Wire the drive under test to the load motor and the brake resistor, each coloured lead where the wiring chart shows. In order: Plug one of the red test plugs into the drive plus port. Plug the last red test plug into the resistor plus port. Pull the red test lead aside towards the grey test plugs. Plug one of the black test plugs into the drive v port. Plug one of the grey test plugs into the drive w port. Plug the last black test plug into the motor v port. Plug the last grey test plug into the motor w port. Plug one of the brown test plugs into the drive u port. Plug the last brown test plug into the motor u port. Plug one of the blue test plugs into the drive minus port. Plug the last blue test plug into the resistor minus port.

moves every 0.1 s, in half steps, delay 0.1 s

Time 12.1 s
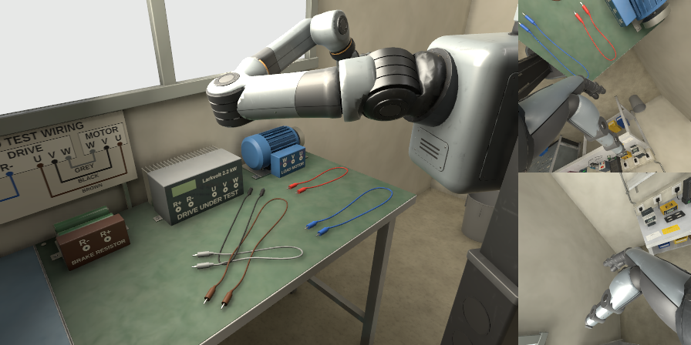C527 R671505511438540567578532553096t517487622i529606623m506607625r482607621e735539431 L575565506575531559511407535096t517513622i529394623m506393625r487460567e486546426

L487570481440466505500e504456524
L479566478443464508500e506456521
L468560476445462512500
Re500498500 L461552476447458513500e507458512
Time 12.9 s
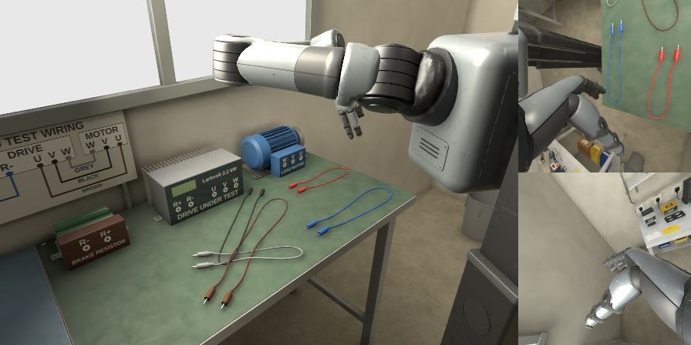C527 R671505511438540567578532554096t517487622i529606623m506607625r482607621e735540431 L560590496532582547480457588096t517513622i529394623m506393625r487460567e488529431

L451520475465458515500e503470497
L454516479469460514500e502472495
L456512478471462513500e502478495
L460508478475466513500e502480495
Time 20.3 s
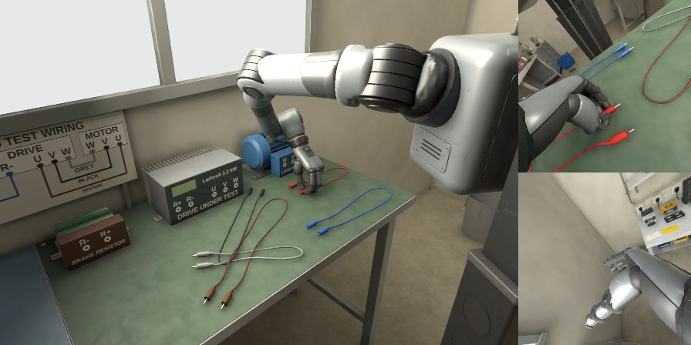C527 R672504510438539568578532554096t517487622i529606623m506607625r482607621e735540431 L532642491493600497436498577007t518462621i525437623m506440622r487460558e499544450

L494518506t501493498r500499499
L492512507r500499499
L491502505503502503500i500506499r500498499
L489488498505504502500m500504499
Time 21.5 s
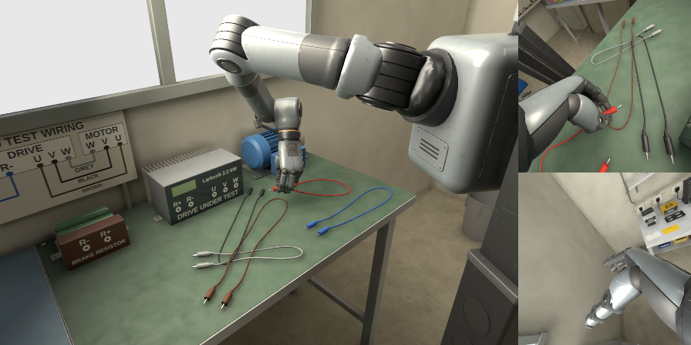C527 R671505511438540567578532554096t517487622i529606623m506607625r482607621e735539431 L506629470478596518488479597006t517462622i525439624m506441623r486457556e487523427

L392490409481564528500t501489496i500506498m500506498
L389494413479564525500
L390500414479564518500t501490497
L391504418480560516500
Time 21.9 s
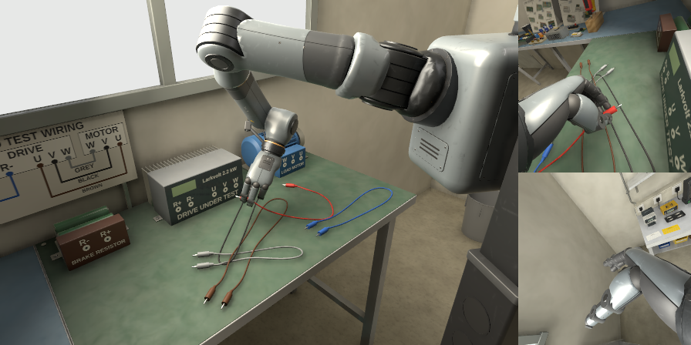C527 R671505511438540567578532554096t517487622i529606623m506607625r482607621e735539431 L483627452471594519537493593005t518462622i525439624m506441624r486457556e484520411

L393508424485556512500
L399512434491552505500
L409516450496544501500
L426516465500534500500
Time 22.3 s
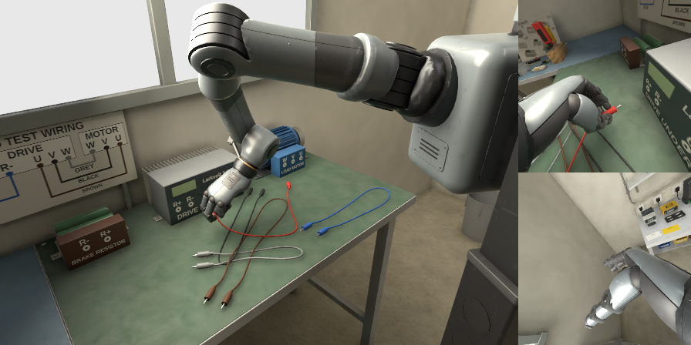C527 R671505511438540567578532554096t517487622i529606623m506607625r482607621e735539431 L462630438475594523569500573005t517462622i525439624m506441624r486457556e485519390

L449514482503522501500
L471510491503510501500
L486506497502504499500i500506499
Lt501493498i500504500m500504499
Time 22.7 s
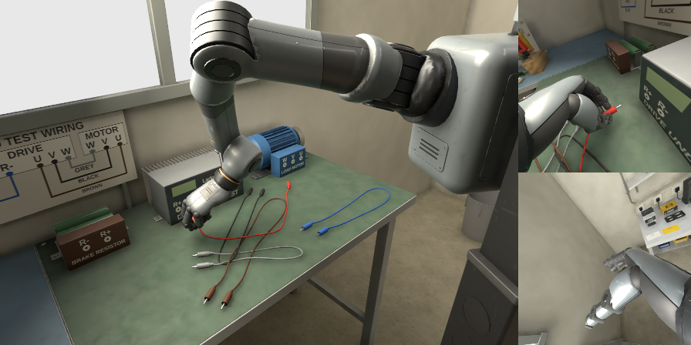C527 R671505511438540567578532554096t517487622i529606623m506607625r482607621e735539431 L455632436479594527576499564005t517462622i525439624m506441624r486457556e486519385

L496500499m500504498
Lt500495499i500505499m500503499
L500500500m500501500
Lt499509503i500498501m500496502r500501502
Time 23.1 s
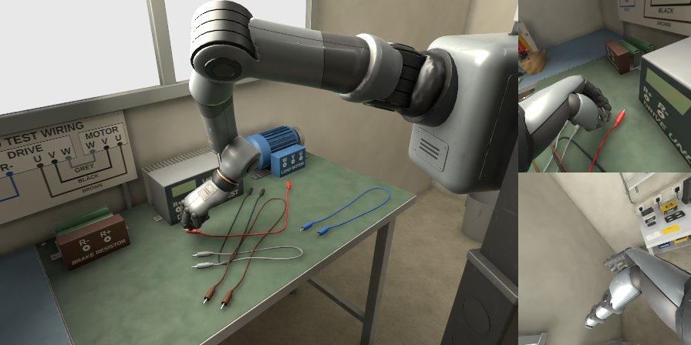C527 R671505511438540567578532554096t517487622i529606623m506607625r482607621e735539431 L454632436478594527576499565000t518456621i524443624m506445623r486457556e486519385

Lt499503503i500502501m500501502r500503511
Li500503501
Lt500499501m500501501r500501506
Lt500509500i501493500m500492500r500500502
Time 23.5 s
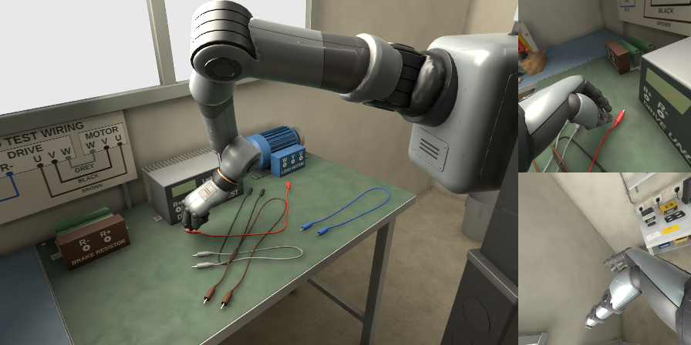C527 R671505511438540567578532554096t517487622i529606623m506607625r482607621e735539431 L454632436478594527576499565000t517460624i524445625m506445625r487460566e486519385

L503500497t500515500i501486500m500486500
L505500492
L510498488
L515494484m500498500
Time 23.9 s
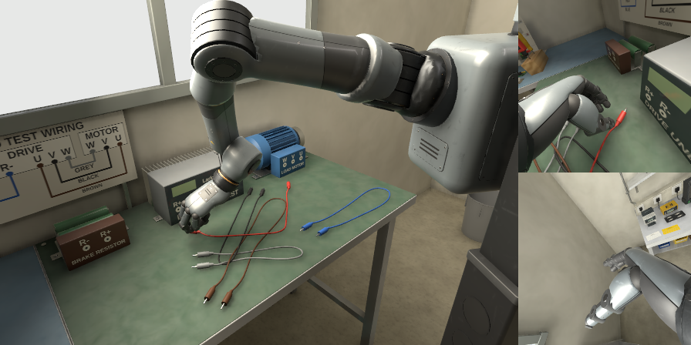C527 R671505511438540567578532554096t517487622i529606623m506607625r482607621e735539431 L456632434478594527576499565027t517474624i525432625m506431625r487460567e487518384

L518488481
L521480475e516488467
L522472473
L524470472
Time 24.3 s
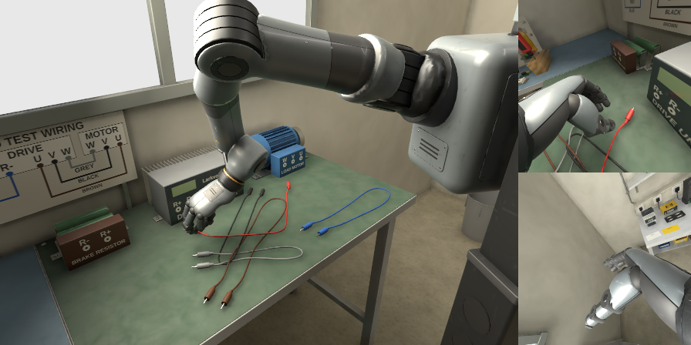C527 R671505511438540567578532553096t517487622i529606623m506607625r482607621e735539431 L460628430478594527576499565027t517475624i525431625m506431625r487460567e490516377

L523470475
L520476478
L513482484e515484484
hold
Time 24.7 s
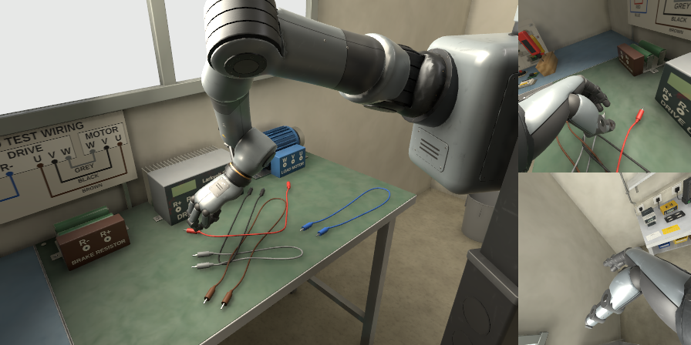C527 R671505511438540567578532554096t517487622i529606623m506607625r482607621e735539431 L464622425478594527576499565027t517475624i525431625m506431625r487460567e495513369

L501498497
L500500500
hold
hold
L501498508498502501500
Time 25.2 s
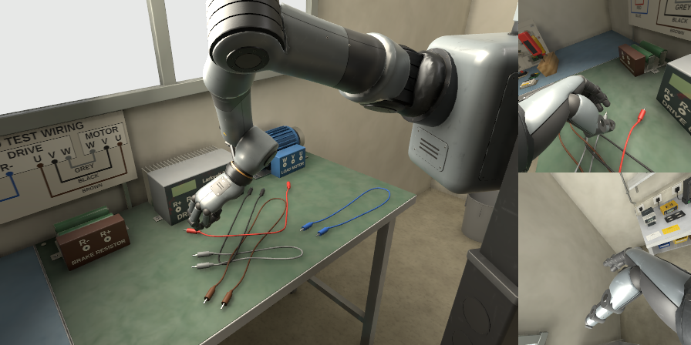C527 R671505511438540567578532554096t517487622i529606623m506607625r482607621e735539431 L464622425478594527576499565027t517475624i525431625m506431625r487460567e495513369

L501494521496504501500
L506490545491506505500
L516488567488510509500
L535490590487516511500
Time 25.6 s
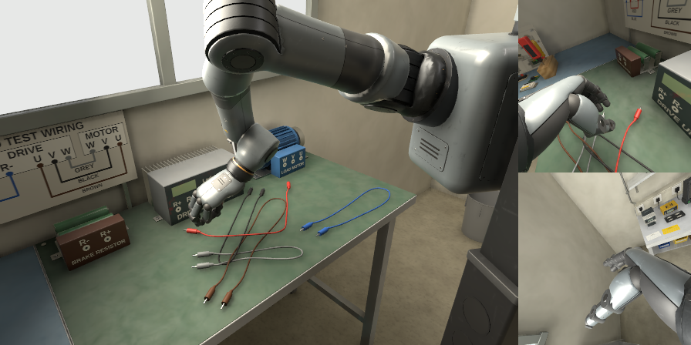C527 R671505511438540567578532554096t517487622i529606623m506607625r482607621e735539431 L465620431477594524579504562027t517475624i525431625m506431625r487460567e491514377

L556496601490522512500
L574502605492526514500
L587506605497530510500
L596510599499534504500
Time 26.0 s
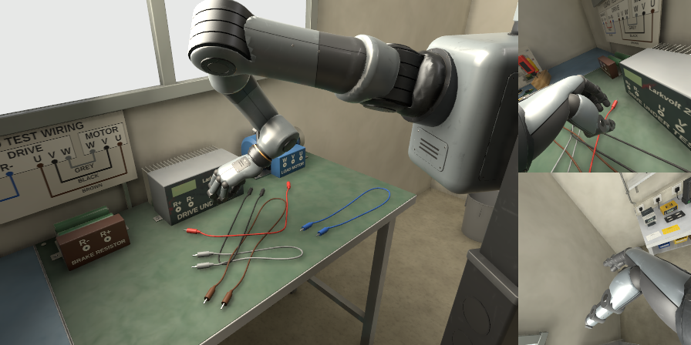C527 R671505511438540567578532553096t517487622i529606623m506607625r482607621e735539431 L481620455473593523588515544027t517475624i525431625m506431625r487460567e484520401

L599514592501536502500e501526614
L597516586499534496500
L593518585495534491500
L583522582489532487500
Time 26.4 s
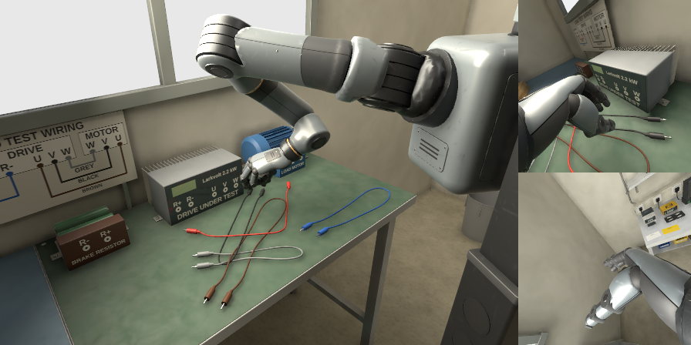C527 R671505511438540567578532553096t517487622i529606623m506607625r482607621e735539431 L502624474481594527597514521027t517475624i525431625m506431625r487460567e485526423

L572524587483532483500
L560524582480528480500
L550526573478522480500
L536524553479516484500
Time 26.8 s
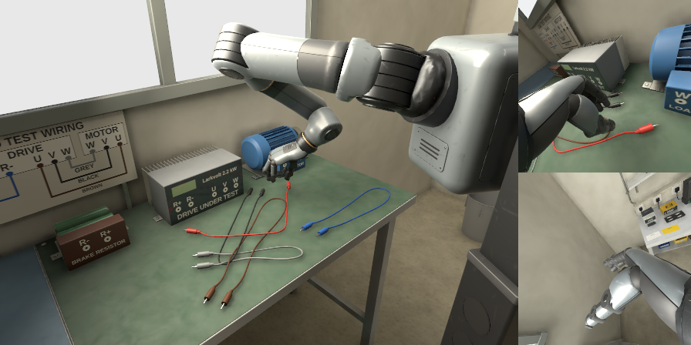C527 R671505511438540567578532553096t517487622i529606623m506607625r482607621e735539431 L516629491498599515600503500027t517475624i525431625m506431625r487460567e490530437

L523518534485510488500
L511510517494504494500
hold
L500500500499500498500
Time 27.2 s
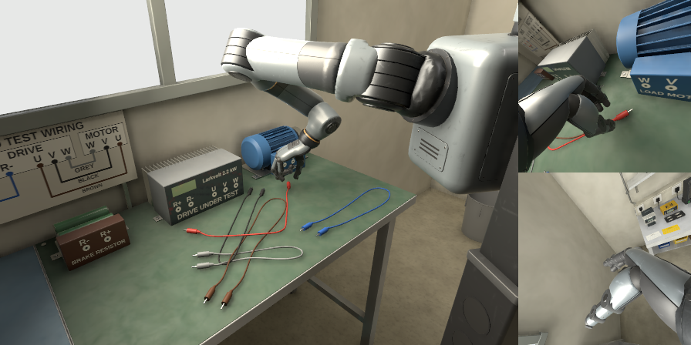C527 R671505511438540567578532553096t517487622i529606623m506607625r482607621e735539431 L520632495503600508600497495027t517475624i525431625m506431625r487460567e492531441

hold
hold
L499504503t500498500i500502500
L498510507m500502500
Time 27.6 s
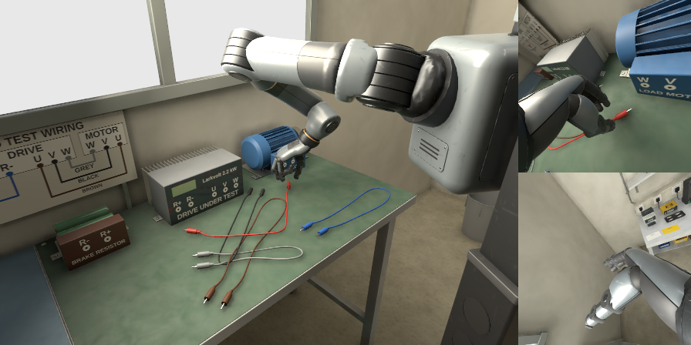C527 R671505511438540567578532554096t517487622i529606623m506607625r482607621e735539431 L520632495504600507600496495027t517475624i525431625m506431625r487460567e492532441

L498518511
L498524513
L498530513
L499532509t500497500i500503500m500503500
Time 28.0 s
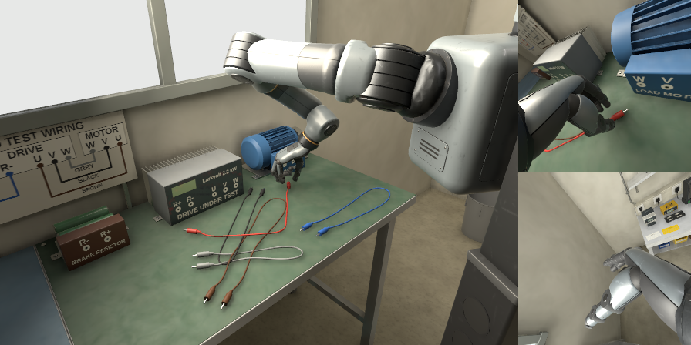C527 R671505511438540567578532554096t517487622i529606623m506607625r482607621e735539431 L520637498504600507600496495024t517473624i525433625m506433625r487460567e494535444

L499530504t500495499i500504499m500502499
L500526500t500498500i500502500m500502500
L500518500m500501500
L502514499
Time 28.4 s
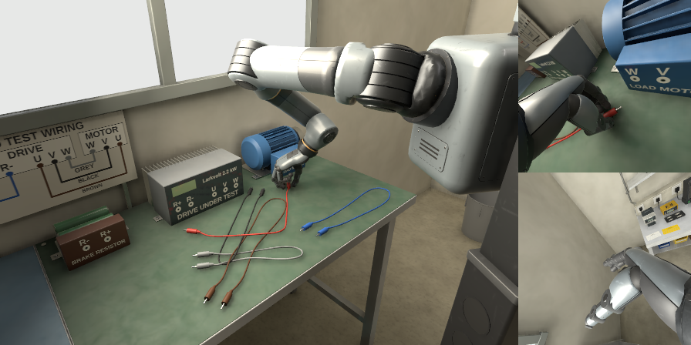C527 R671505511438540567578532554096t517487622i529606623m506607625r482607621e735539431 L519642499504600507600497495017t517470624i525437625m506436623r487460567e495538446

Lt500495500i500505500m500503501
Lt500494500
Lt500494500i499506500m500503501
Lt500494500i499506500m500503501
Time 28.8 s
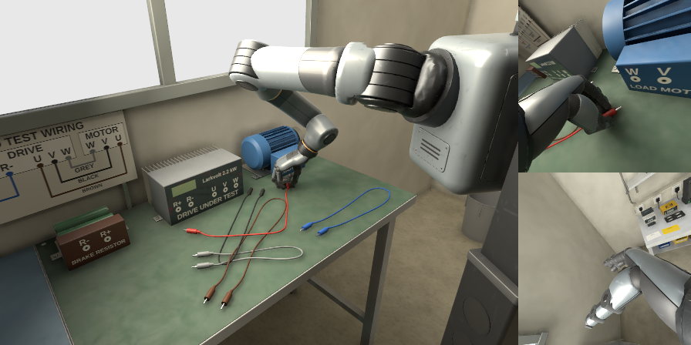C527 R671505511438540567578532554096t517487622i529606623m506607625r482607621e735540431 L519642499503600508600498496011t517467624i525439625m506439624r487460567e495538446

Lt500499500i500503500m500503501
Lt500499499i500502499m500501501
Lt501491497i499506498m500501499r500500499
Lt501485495i499509497m500503498r500500497
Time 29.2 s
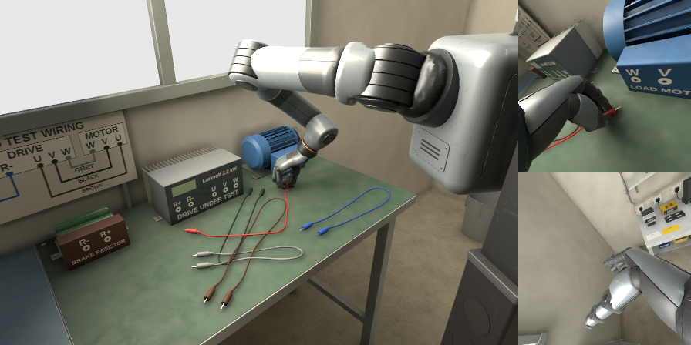C527 R671505511438540567578532554096t517487622i529606623m506607625r482607621e735540431 L519642499503600508600498496009t517466624i525440625m506441624r487460567e495538446

Lt502481494i499511497m500506498
Li499511496r500500497
Lm500507497r500500497
Lt502485495r500500497
